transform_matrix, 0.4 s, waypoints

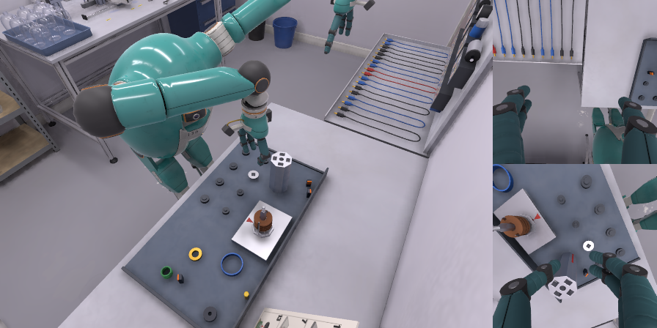R 468 -124 168, 1 1 -100, -89 47 -1, 42, tips 0 -30 146, 12 29 147, -12 29 147. L 485 348 301, 0 0 -100, 0 -100 0, 126, tips 0 75 145, 12 -74 147, -12 -74 147. Base. Camera 748 -564 728, -38 54 -76, 83 55 -2
right matrix: -0.465 -0.885 0.012 0.468 -0.885 0.465 0.006 -0.124 -0.011 -0.008 -1.000 0.168; gripper: 0.042; thumb: 0.000 -0.030 0.146; index: 0.012 0.029 0.147; middle: -0.012 0.029 0.147
left matrix: 1.000 0.001 0.000 0.485 0.001 -1.000 0.000 0.348 0.000 0.000 -1.000 0.301; gripper: 0.126; thumb: 0.000 0.075 0.145; index: 0.012 -0.074 0.147; middle: -0.012 -0.074 0.147
base: 0.000 0.000 0.000

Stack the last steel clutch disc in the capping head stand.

right matrix: -0.772 -0.636 0.007 0.440 -0.636 0.772 0.013 -0.090 -0.014 0.006 -1.000 0.102; thumb: 0.000 -0.031 0.145
